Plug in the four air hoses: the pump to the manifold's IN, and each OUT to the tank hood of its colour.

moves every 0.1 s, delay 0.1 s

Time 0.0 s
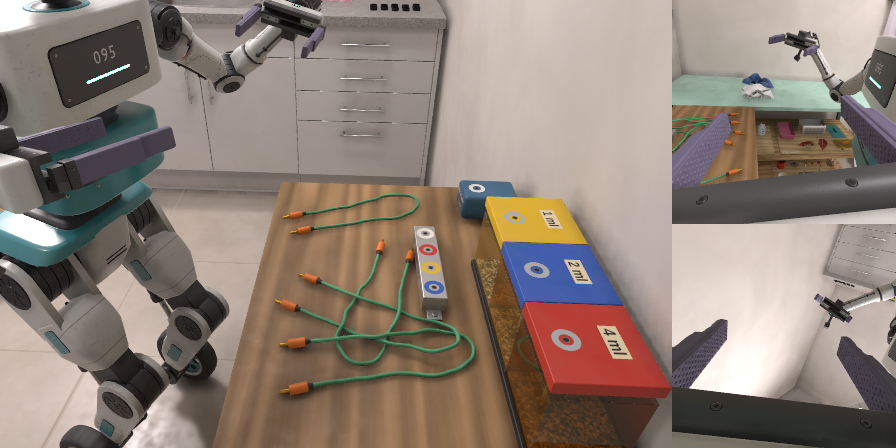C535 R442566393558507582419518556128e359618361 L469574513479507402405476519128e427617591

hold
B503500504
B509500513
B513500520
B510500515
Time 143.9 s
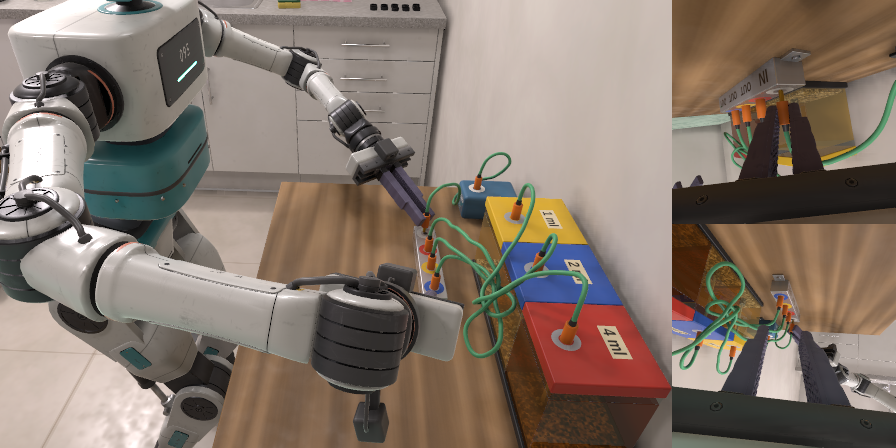C535 R526607366528557577406500534036e437570342 L545635446554542427581499559012e480605565

hold
L501503498
L501503498
L501506499501500501500
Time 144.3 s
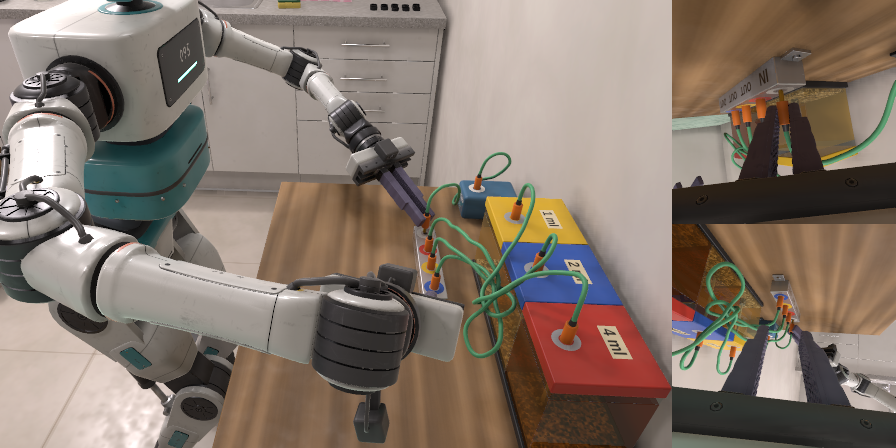C535 R526607366528557577406500534036e437570342 L545635446554542427581498559012e480605565

L500508500
hold
hold
L500506499
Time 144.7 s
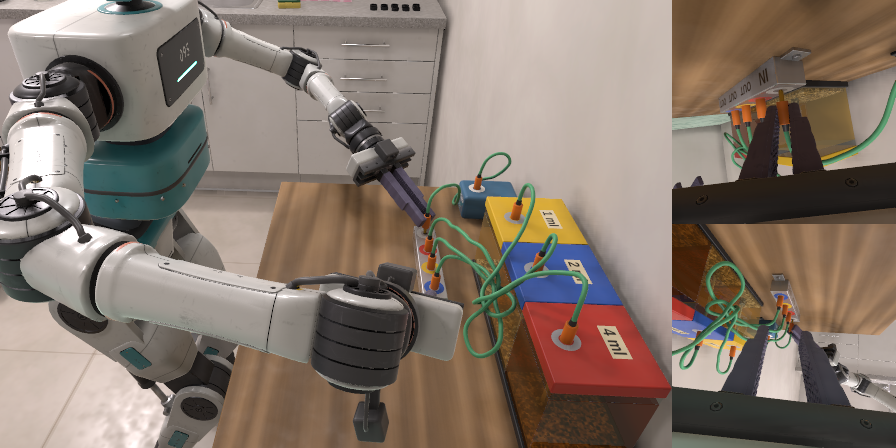C535 R526607366528557577406500534036e437570342 L545635446554542427581498559012e480605565

L500504499501500501500
L500503498
L501503498
L501503498
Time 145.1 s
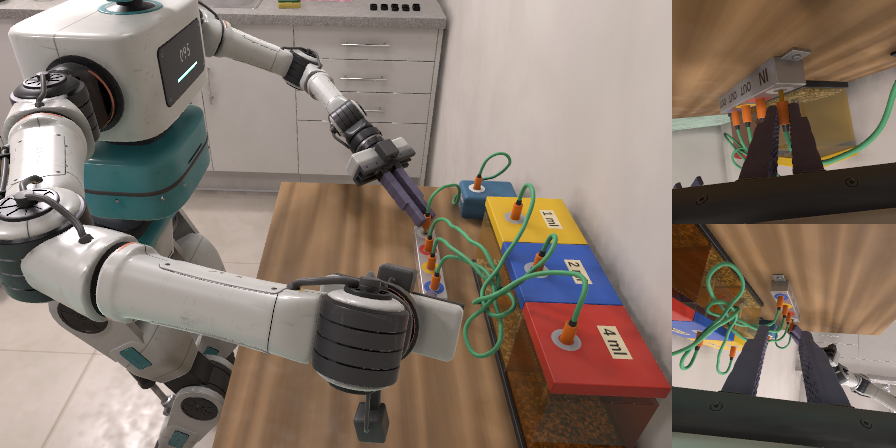C535 R526607366528557577406500534036e437570342 L545635445554543428581498559012e481605564

L501501499
L501503500
L501505500501500501500
hold
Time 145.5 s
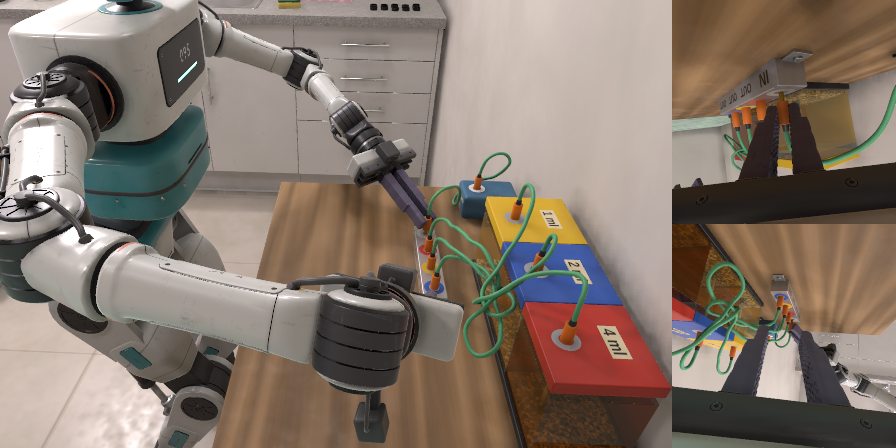C535 R526607366528557577406500534036e437570342 L545636445554543427581499559012e481605564

L501505500
hold
hold
L501509501500500500500
L501513501
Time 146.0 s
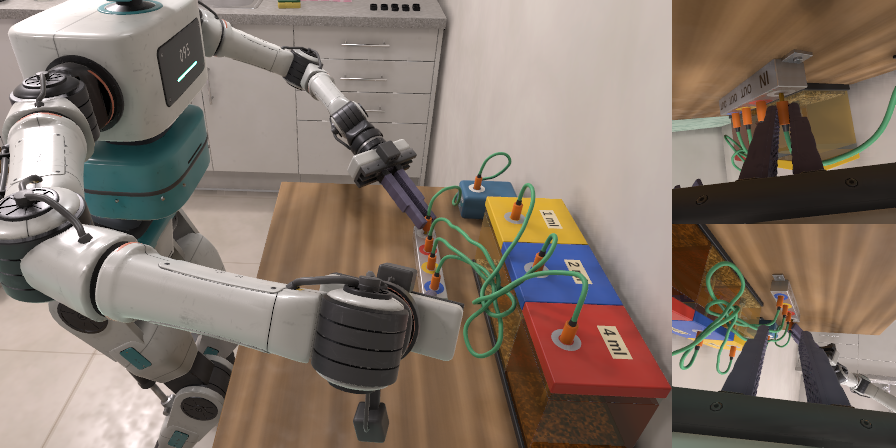C535 R526607366528557577406500534036e437570342 L545636445554543427581499559012e481605564

L501517502502499501500
L501518503503499502500
L501522504504498504500
L501526505505498505500
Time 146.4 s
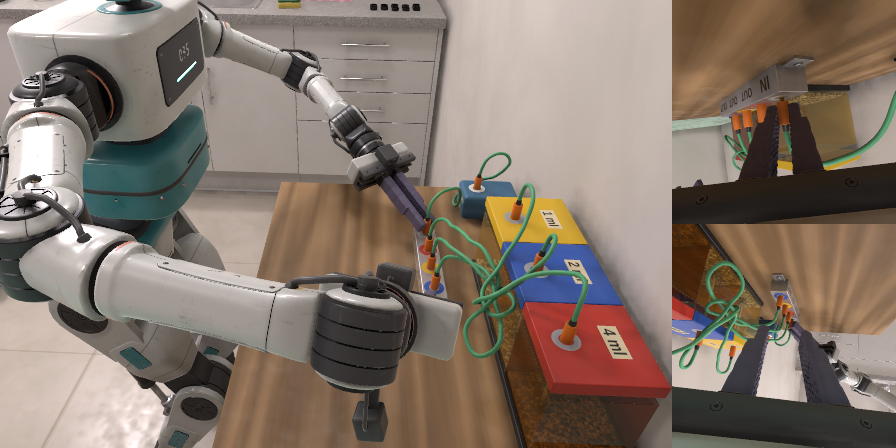C535 R525607366528557577406500534036e437570342 L545637445554542427581499559012e480606564

L501530506506498505500
L501532507507498506500
L502531507
hold
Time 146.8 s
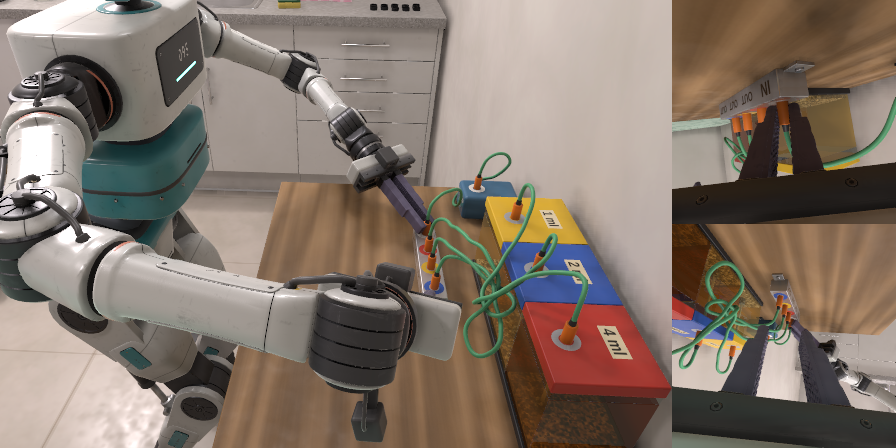C535 R525607366528557577406501534036e437570342 L545638445554542427580499559013e480607563

hold
L501522505505499503500
L501513502503500501500
L501506501502500501500
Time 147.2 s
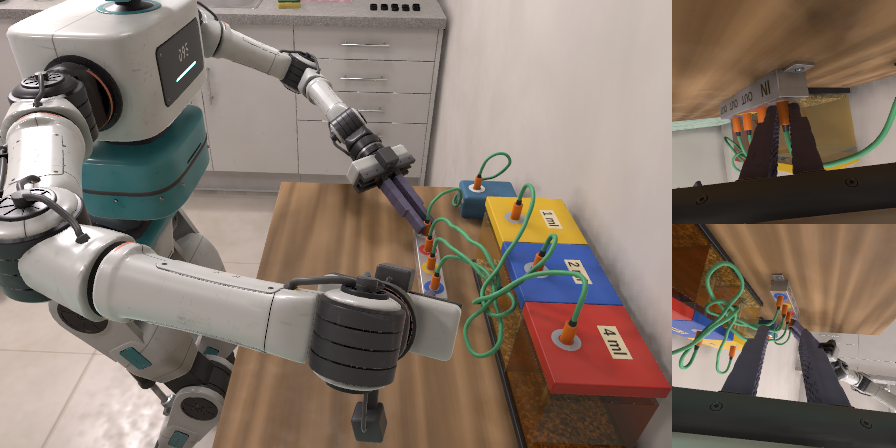C535 R525607366528557577406500534036e437570342 L545638445554541427581499559012e480607564

L501501500501500500500
L501499500
L501497500
hold
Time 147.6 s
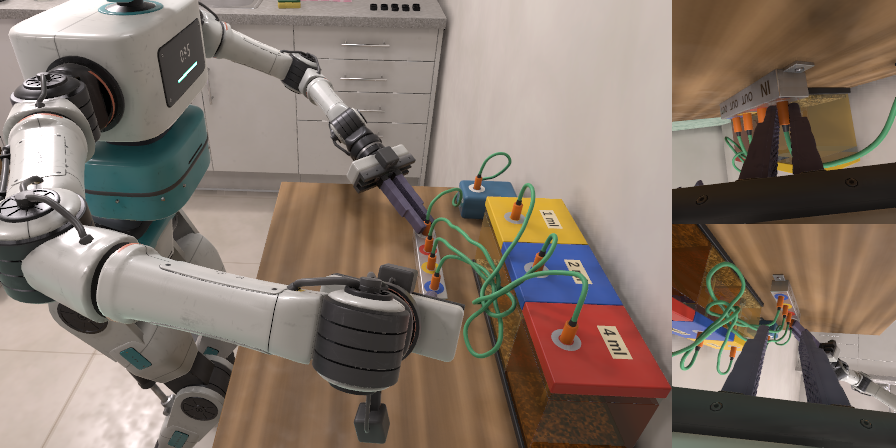C535 R526607366528557577406500534036e437570342 L545638445554542427581499559012e480607564

hold
L501499500500500500524
L501501500
hold
hold
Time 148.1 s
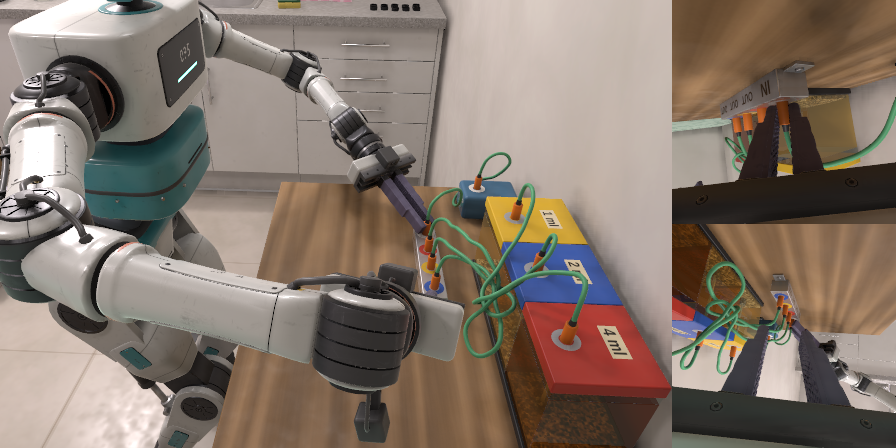C535 R526607366528557577406500534036e437570342 L545638445554542427581499559016e480606564

hold
hold
hold
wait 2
L499501500
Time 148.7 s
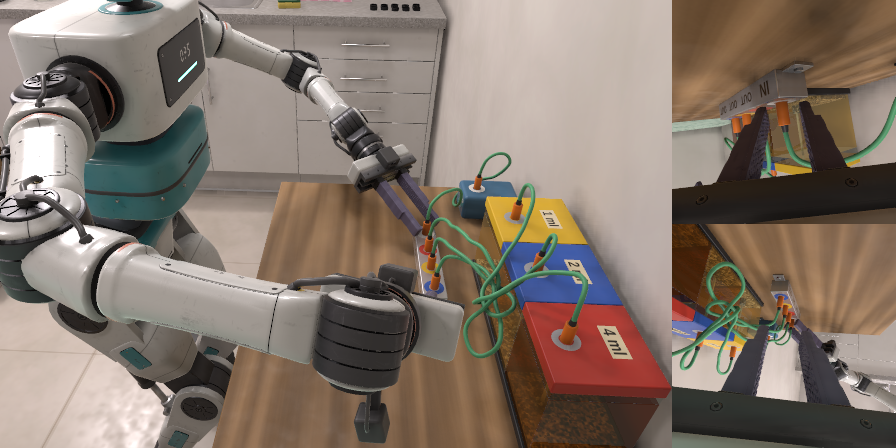C535 R526607366528557577406500534036e437570342 L545639445554542427581499559036e480607564

hold
L500501500
hold
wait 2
L493495510
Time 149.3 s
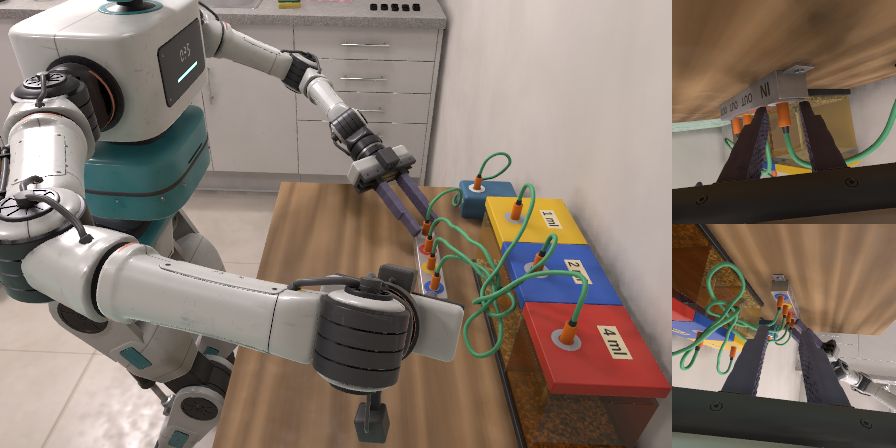C535 R526607366528557577406500534036e437570342 L545639445554542427581499559036e480607564

L485488520
L479482528
L477480531
L476477532
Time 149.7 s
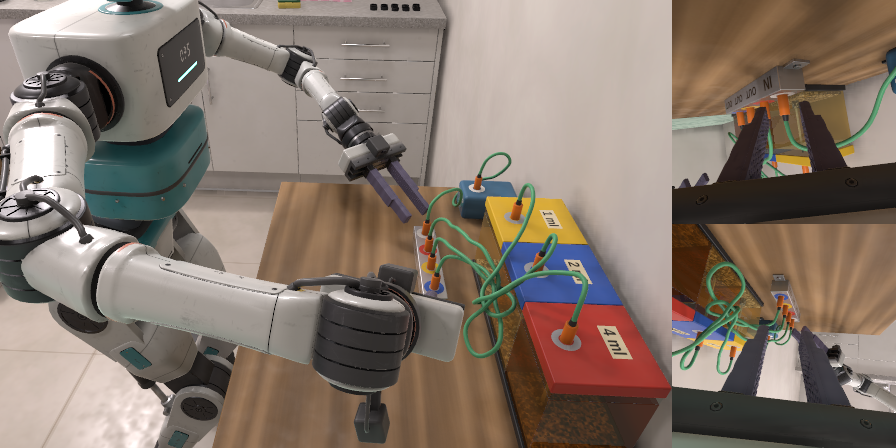C535 R526607366528557577406500534036e437570342 L538633454554542427581499559036e474603576

L477475531
L479476528
L483478524
L487480518
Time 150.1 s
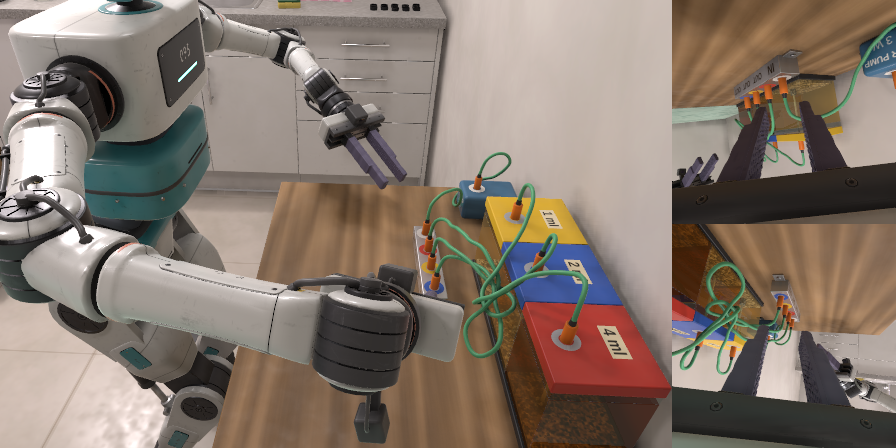C535 R526607366528557577406500534036e437570342 L529623468554542427581499559036e467595589

L490483513
L494490507
L498497502
hold
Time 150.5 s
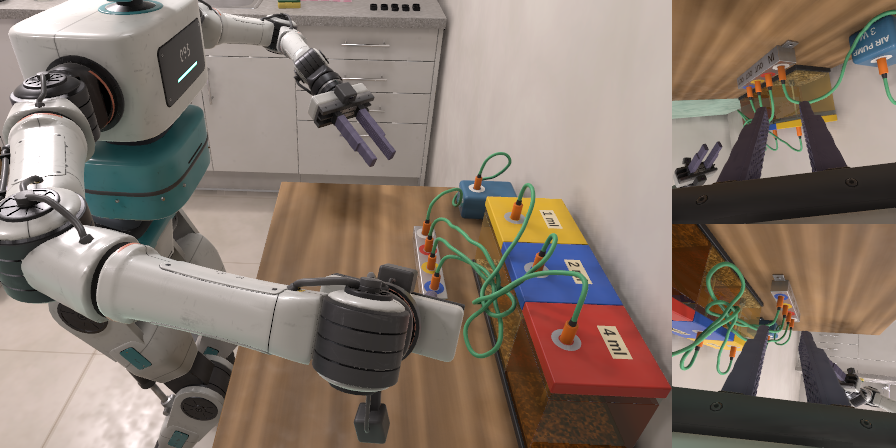C535 R526607366528557577406500534036e437570342 L525617472554542427581499559036e464591593

hold
hold
hold
hold
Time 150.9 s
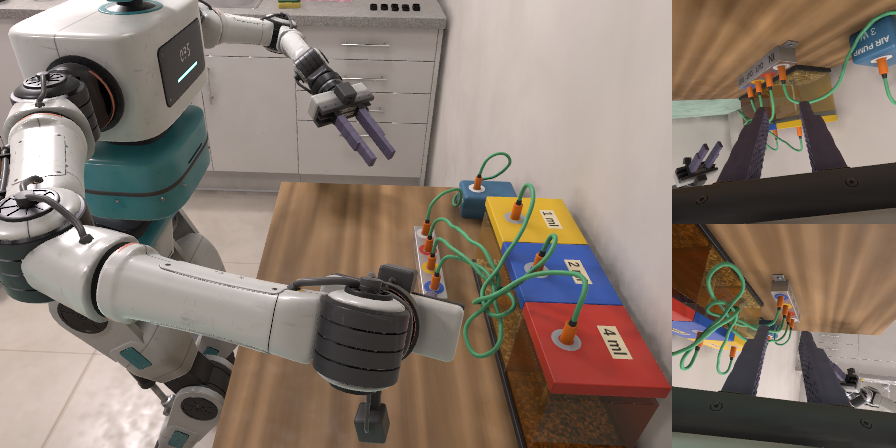C535 R526607366528557577406500534036e437570342 L525617472554542427581499559036e464591593

hold
hold
hold
hold
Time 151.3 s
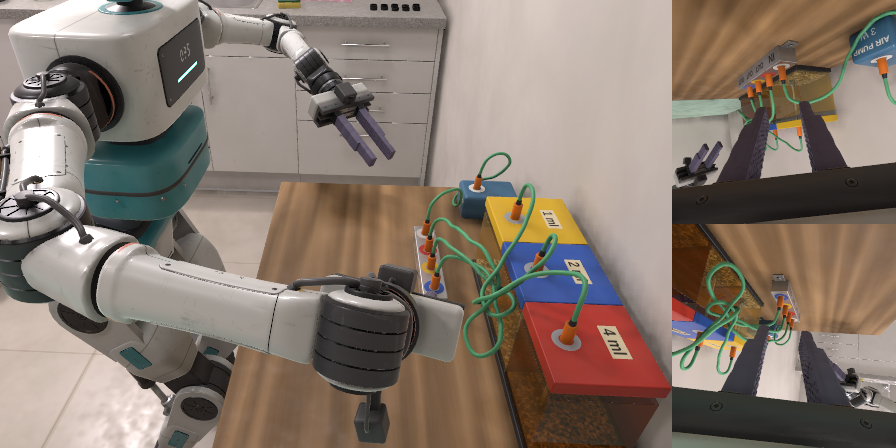C535 R526607366528557577406500534036e437570342 L525617472554542427581499559036e464591593

done
